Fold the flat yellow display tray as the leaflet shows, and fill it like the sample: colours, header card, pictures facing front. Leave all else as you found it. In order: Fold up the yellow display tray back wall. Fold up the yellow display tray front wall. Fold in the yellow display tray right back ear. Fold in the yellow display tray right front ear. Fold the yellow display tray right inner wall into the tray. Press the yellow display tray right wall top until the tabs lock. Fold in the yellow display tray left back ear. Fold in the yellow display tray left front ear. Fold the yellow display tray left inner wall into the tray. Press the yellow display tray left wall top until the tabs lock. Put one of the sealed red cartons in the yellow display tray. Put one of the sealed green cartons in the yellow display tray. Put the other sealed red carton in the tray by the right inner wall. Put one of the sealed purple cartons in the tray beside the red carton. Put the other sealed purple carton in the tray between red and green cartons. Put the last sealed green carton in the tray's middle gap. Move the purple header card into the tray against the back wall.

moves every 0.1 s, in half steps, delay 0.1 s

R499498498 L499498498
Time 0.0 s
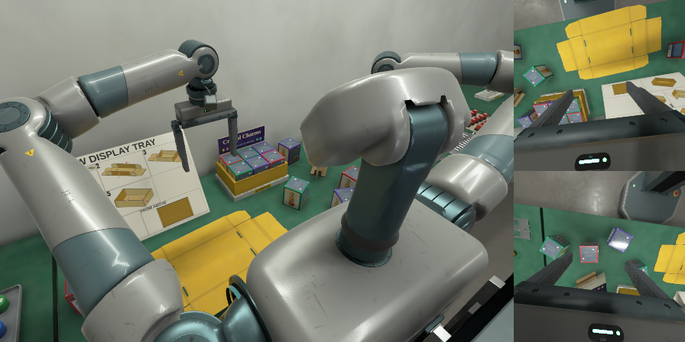C537 R585621437500600500414500449128e661549398 L467607402500600500414500449128e406554345

B496497505
B485491518
B471481535
R507496492 B460473550
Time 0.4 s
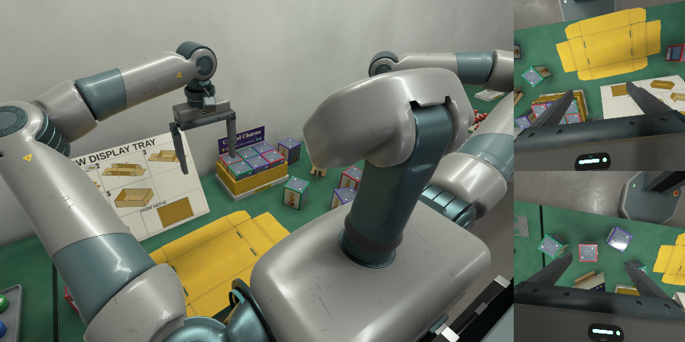C537 R584622437501600499416500446128e661549399 L467608399500600499416500446128e407554342

B454468557
B453468558
B458472551
L495504502 B469480539
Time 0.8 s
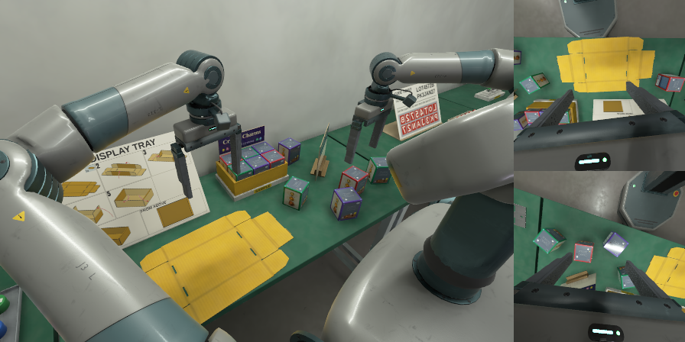C537 R583621432500600500425500433128e664550407 L473606376500600500425500434128e421554313

B484489522
hold
hold
hold
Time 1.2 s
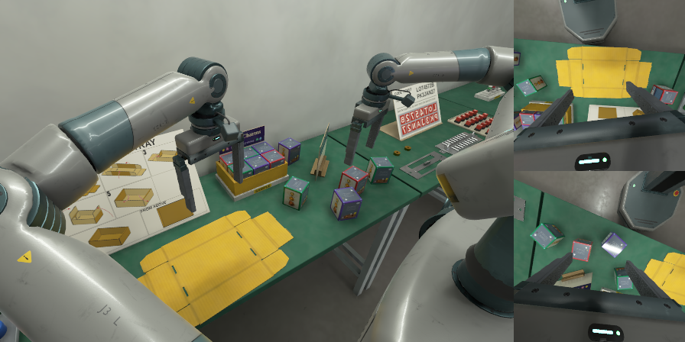C537 R581621432500600500429500429128e663549412 L475607369500600500429500429128e429554299

hold
hold
hold
hold
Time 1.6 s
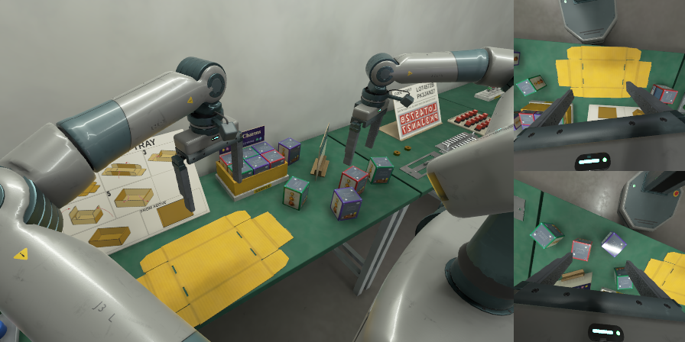C537 R581621432500600500429500429128e663549412 L475607369500600500429500430128e428554300

hold
hold
hold
hold
R491510511498500515500 L500510496503492499494
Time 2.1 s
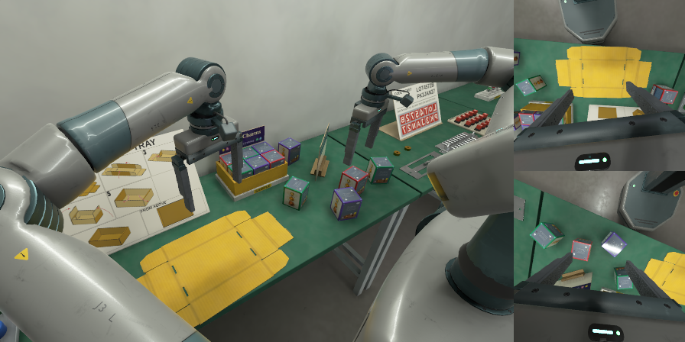C537 R581621432500600500429500429128e663549412 L475607369500600500429500429128e428554300

R483520525497500530495 L501522494504484498483
R478526531496500539500 L501528494505482496500
R482522527498500536500 L503524495505484496500
R482516520498500531500 L501520494505486496500
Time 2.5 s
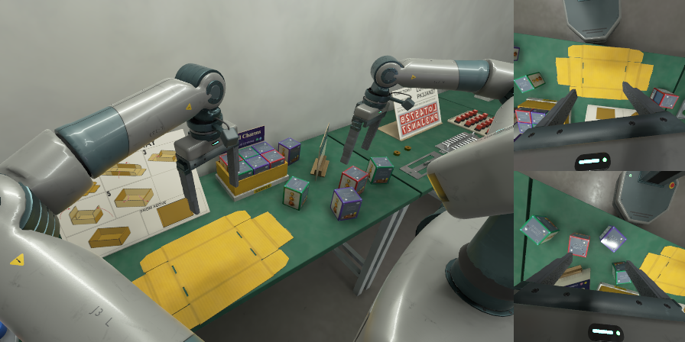C537 R579624435488599498430490430128e669562413 L475610369501600501434502425111e427556298

R480512514499498527500 L498520492504486498500
R480514514497500526500e485690526 L498518492504486498500
R482516515497500526500e471686523 L500518496504486498500
R478520515496502532493e475676504 L500522496505484496489
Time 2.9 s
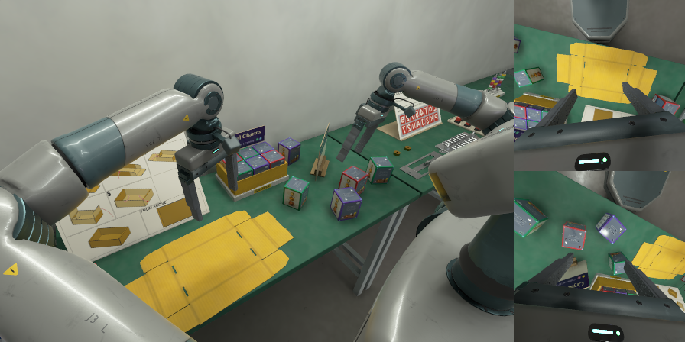C537 R575626439470595497433477429123e672590417 L475614368503600504440505420111e425558296

R453526510495500550500e485670478 L501536494507476495500
R423530498492508560494e485660466 L501550489510466494483
R393526469481526546500 L500560488510460494500
R379516445469544522496 L500560488510460494489
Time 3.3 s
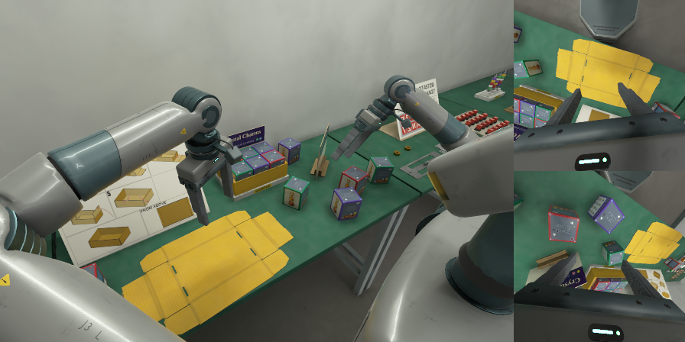C537 R568631441447585494441458431110e668621416 L475619368504600508451509413089e423561294

R393506437467544502500 L499548490510468494500
R419502445474536492500 L498534492509476496500
R444502457480528491500e468456537 L501526494506482497500
R455500465483526490500e441502540 L502520497505484498500
